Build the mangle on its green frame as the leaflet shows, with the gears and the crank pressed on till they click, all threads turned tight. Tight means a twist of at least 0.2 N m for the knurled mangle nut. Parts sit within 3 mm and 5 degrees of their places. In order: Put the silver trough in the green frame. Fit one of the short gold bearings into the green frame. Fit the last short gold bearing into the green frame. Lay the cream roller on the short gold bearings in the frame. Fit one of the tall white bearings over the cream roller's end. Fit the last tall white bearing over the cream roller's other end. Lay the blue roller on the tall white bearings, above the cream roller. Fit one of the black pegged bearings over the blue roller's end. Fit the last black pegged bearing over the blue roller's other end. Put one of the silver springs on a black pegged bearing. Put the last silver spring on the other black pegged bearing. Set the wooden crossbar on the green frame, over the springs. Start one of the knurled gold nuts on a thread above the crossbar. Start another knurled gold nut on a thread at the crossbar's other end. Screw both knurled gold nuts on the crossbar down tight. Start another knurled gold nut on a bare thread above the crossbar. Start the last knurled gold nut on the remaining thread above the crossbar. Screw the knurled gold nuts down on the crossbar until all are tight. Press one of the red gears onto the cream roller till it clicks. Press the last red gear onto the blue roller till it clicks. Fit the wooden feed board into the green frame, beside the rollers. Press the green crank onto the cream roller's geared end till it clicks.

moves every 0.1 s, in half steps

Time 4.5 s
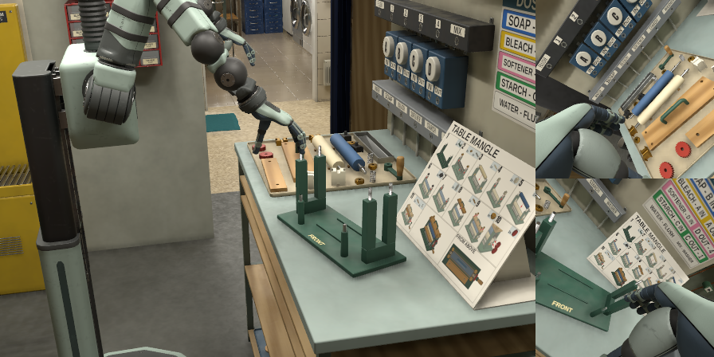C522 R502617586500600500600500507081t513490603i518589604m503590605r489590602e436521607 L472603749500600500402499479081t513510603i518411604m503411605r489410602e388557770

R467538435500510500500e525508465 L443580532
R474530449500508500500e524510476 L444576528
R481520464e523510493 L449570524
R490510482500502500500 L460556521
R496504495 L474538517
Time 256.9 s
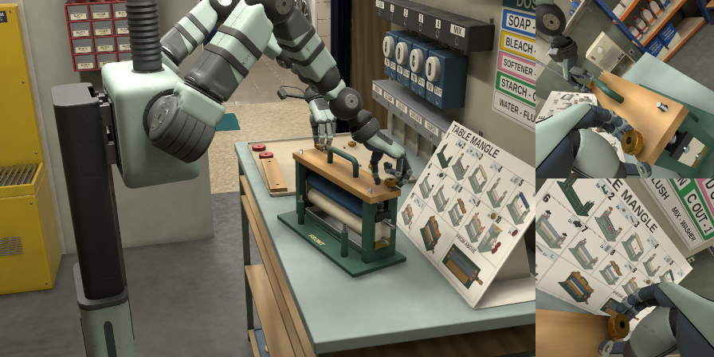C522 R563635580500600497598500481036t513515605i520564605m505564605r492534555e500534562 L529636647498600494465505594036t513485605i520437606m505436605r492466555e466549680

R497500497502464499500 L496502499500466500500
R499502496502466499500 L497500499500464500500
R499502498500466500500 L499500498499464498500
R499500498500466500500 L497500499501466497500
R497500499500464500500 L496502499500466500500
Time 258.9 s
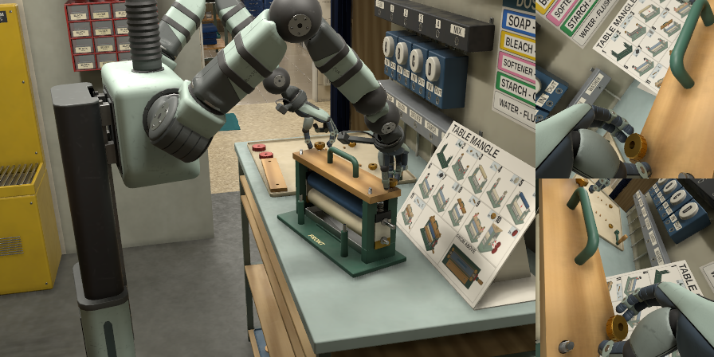C522 R563635579503600500543499590036t513515605i520564605m505564605r492534555e511538531 L529636646505600497400505492036t513485605i520436606m505436605r492466555e462534666

R499502498500466500500 L497500497500466500500
R498500501500466500500 L497500499500466500500
R498500501500466500500 L497502499500466500500
R497502499500464500500 L497500499500466500500
R497502499500464500500 L497500499499464498500
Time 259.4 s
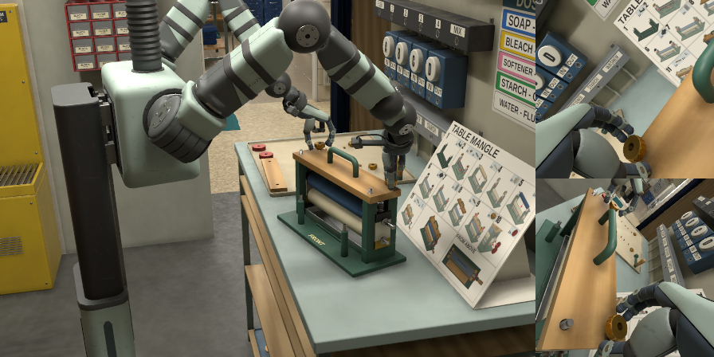C522 R564635579503600500516499599036t513515605i520564605m505564605r492534555e515542530 L528636646505600499407505464036t513485605i520436606m505436605r492466555e466533654

R500500500500466500500 L497502497499464498500
R498500501500466500500 L497502497500466500500
R498502501500466500500 L497502499500466500500
R498502501500466500500 L497502499500466500500
R498502501500464500500 L497502499500466500500
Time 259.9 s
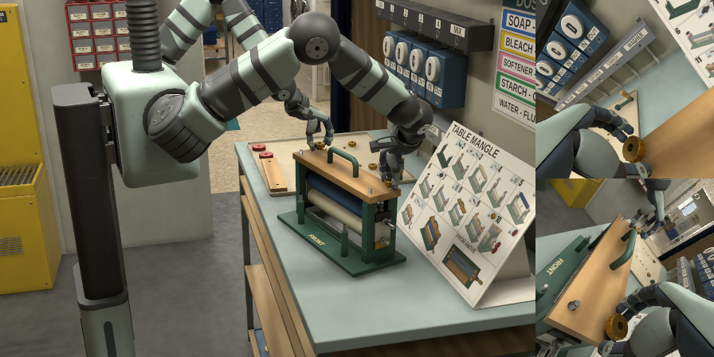C522 R564635579502600501480499598036t513515605i520564605m505564605r492534555e519548531 L528636646506600502425506434036t513485605i520436606m505436605r492466555e470534642

R497500499500464500500 L497502499500466500500
R498500501500466500500 L497502499500466500500
R498502501502466499500 L496502499500466500500
R498502501500466500500 L496500501500466500500
R500500500500476500500 L498500501500476500500
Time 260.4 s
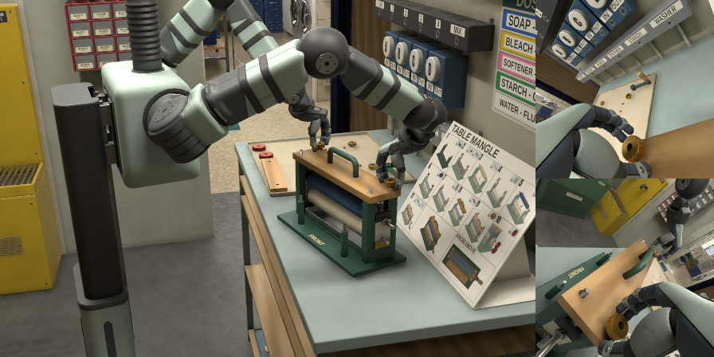C522 R564635579502600502450499586036t513515605i520564605m505564605r492534555e523555533 L528636646505600504450506414036t513485605i520436606m505436605r492466555e474537635

R498500501
hold
hold
Rt500501500i500499500m500499500 Lt500498500i500502500m500501500
Rt500504500i500496500m500495500 Lt500495500i500505500m500504500
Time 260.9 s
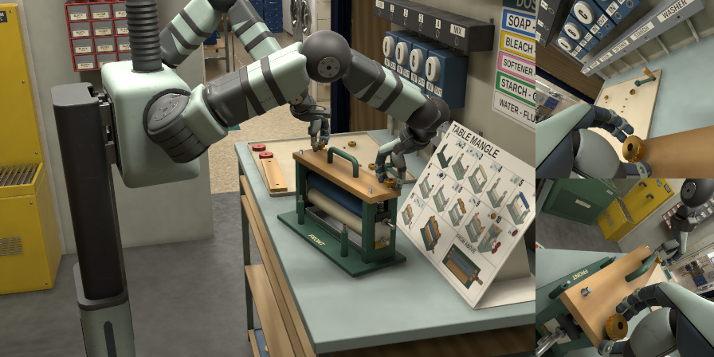C522 R564635579502600502446499584036t513515605i520564605m505564605r492534555e523556533 L528636646505600504454506412036t513485605i520436606m505437605r492466555e474537634

Rt500505500i500495500 Lt500494500i500506500m500505500
Rt500505500i500495500m500495500 Li500506500m500505500
Rt500505500i500495500m500495500 Lt500495500i500506500m500505500
Rt500504500i500495500m500495500 Lt499500500i500506500m500505500
Rt500505500i500497500m500499500 Li500506500m500505500
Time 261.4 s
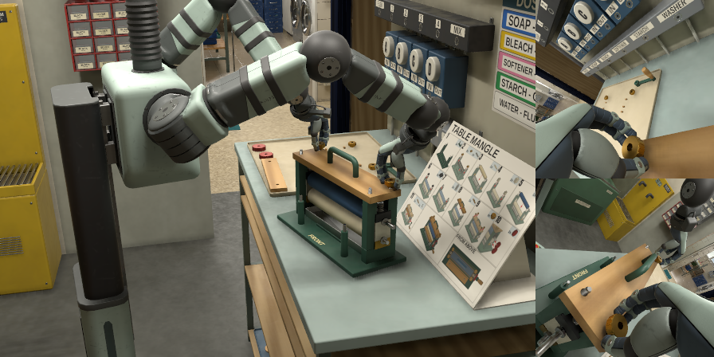C522 R564635579502600503446499584023t513522605i520557606m505557606r492534555e523556533 L528636646505600504454506412023t513480605i520445606m505444605r492466555e474537634

Rt499505500i500501500 Li500501500m500505500
Rt500505498i500496499m500496498 Lm500505500
Rt501513496i499492498m500491497r500500498 Lt501492498i499506498m500502499
Rt502519493i498487497m500488496 Lt501485496i498510497m500505497r500500498
Rt502519493i498488496r500500498 Lt501485496
Rt502520493i498488496m500489496r500500498 Lt502484496i498510497m500506497r500500497
R497500499500512500500r500500498 L497502499500512500500
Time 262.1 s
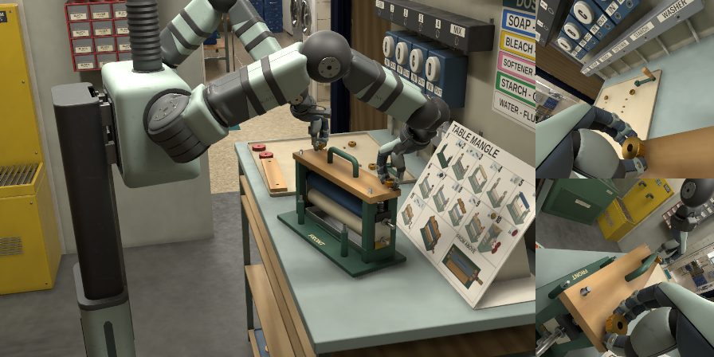C522 R564635579501600503446499584018t513524604i520556605m505555605r492534553e523556533 L528636646505600504454506412019t512479604i520447606m506447605r492466553e474537634

R497500499500526500500r500500498 L497500499500526500500r500500498
R497500499499534498500r500500498 L496500499500532500500t502484496m499507498r500500498
R497500499499536498500 L497500499500534500500i499511497r500500498
R497500499500536500500r500500498 L498500501500536500500t501485496r500500498
R497500499500536500500 L498500501500536500500m500506497r500500498
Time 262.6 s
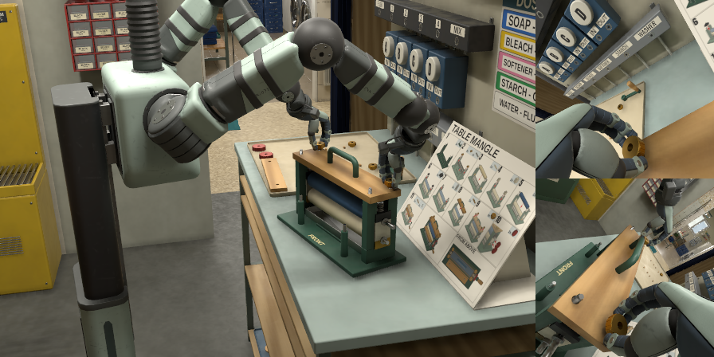C522 R564635579502600502469499595018t512524604i520555605m505555605r492534550e520549532 L528636646505600503433505426019t513478604i520447606m505447605r492466551e471534640

R497500499500536500500 L498500501500534500500i498510497r500499498
R496500499500536500500t503520493r500501498 L498500501499534498500e489496545
R496500499500534500500 L498500501499534498500
R497500499500534500500 L498500501500534500500r500499499
R497500499500536500500 L498500501502534499500
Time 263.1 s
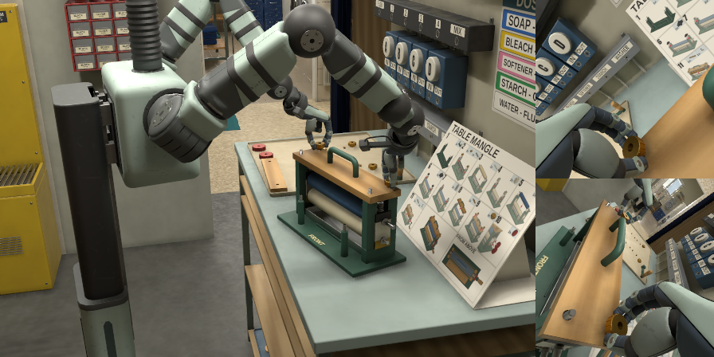C522 R564635579503600501505499600018t512524604i520555605m505555605r492535547e516544531 L528636646506600500412505454019t513479604i520447606m505448605r492465548e468533651

R496500499500536500500r500501499 L498500501502534499500
R496500501500534500500 L496500501500534500500
R496500501500534500500e487486498 L497500503500534500500
R496500499500534500500 L499500503500536500500t500484495i498511496r500499499
R496500499500536500500 L498500501500536500500t500482494i498512496m500507497
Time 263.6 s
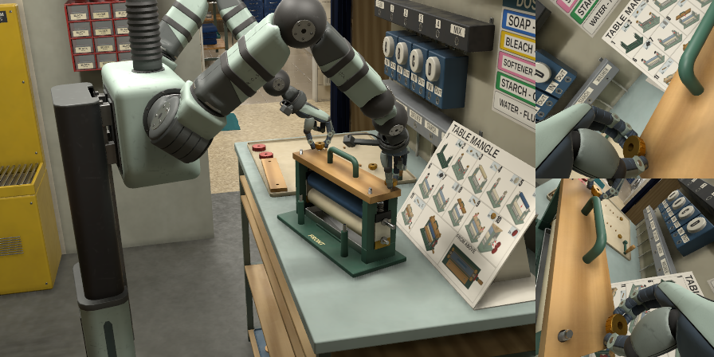C522 R564635579503600500537499593018t512524604i520555605m505555605r492536546e512539530 L529636646506600498401505484019t514479605i520447606m505448605r492464547e463534663

R496500501500536500500 L497500503500534500500t500480494i498513496
R496500501500534500500 L497500503502534499500t500479493i498513495m500508496
R496500501500534500500 L497500503502534499500
R496500501498534501500 L497502503501534502500
R496500501499536498500 L497502503501536502500
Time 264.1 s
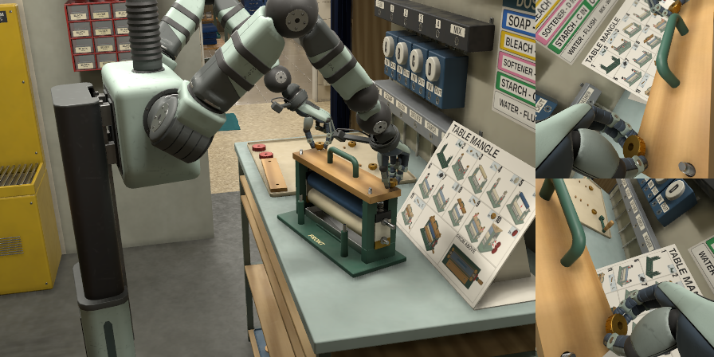C522 R564636579502600499565499576018t512524604i520555605m505555605r492536546e508535534 L529636646505600496401505516018t514478604i520447606m505448605r492463547e459537673

R496500501499536498500 L497500503500536500500
R496500501500534500500 L497500503500534500500
R496500501500534500500t504520493 L497502503501534502500
R496500501500536500500 L497502503503534501500
R496500501500536500500 L497502503502534499500
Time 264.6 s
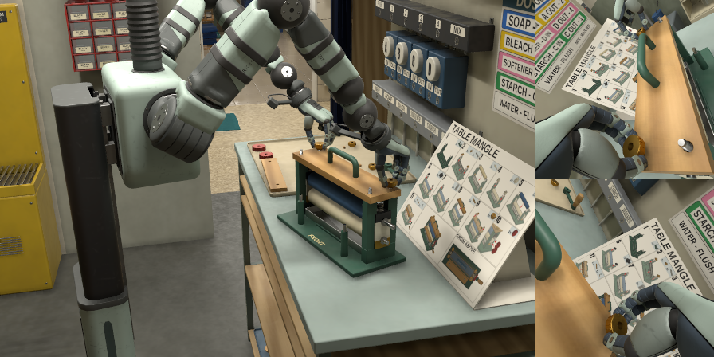C522 R564636579502600498586499551018t513524604i520555605m505555605r492536546e505533541 L529636645503600495412505547018t514478604i521446606m505448605r492463547e458540679

R496500501500534500500 L497502503500536500500
R496500501500534500500 L497502503501536502500t499480494m499508497
R496500501500536500500 L497502503501534502500e507516510
R496500501500536500500 L497502503501534502500
R496500501500534500500 L497502503501534502500
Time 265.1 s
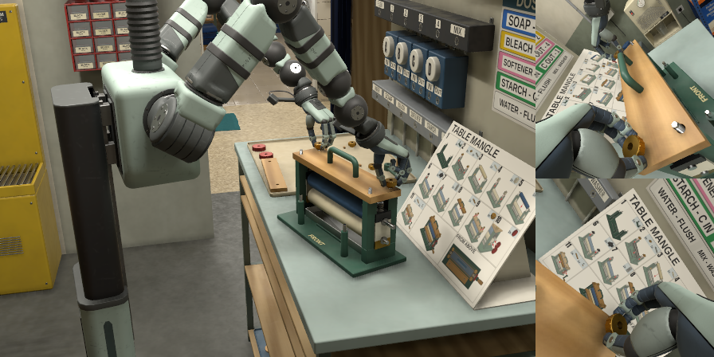C522 R564635579502600497598499521018t513524604i520556605m505555605r492536546e502532551 L529636645501600494431505573018t513477604i521446606m505447605r492463547e460544682

R496500501500534500500 L497502503503534501500
R496500501500536500500 L497502503503534501500
R496500501500536500500 L497502503500536500500
R497500503501536502500 L497502503500536500500
R497500503501536502500 L497502503501534502500
